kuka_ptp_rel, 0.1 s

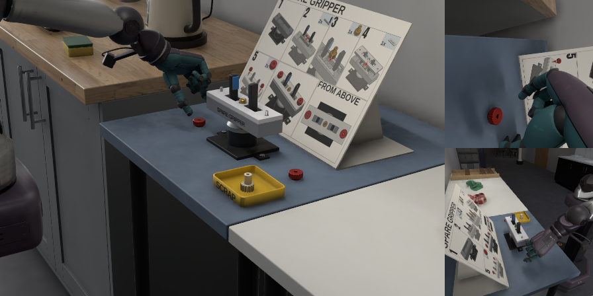R joints -79 69 -70 88 -119 -24 141, 604 291 49, 28 -47 -84, 86 52 0, 45, tips 15 6 124, 15 88 126, 7 43 74, -10 40 66, -22 39 59. Torso joints 661. Base. Camera -121 -1021 577, 47 79 -39, 86 -51 1

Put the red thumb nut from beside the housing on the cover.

GRIP(45.1)
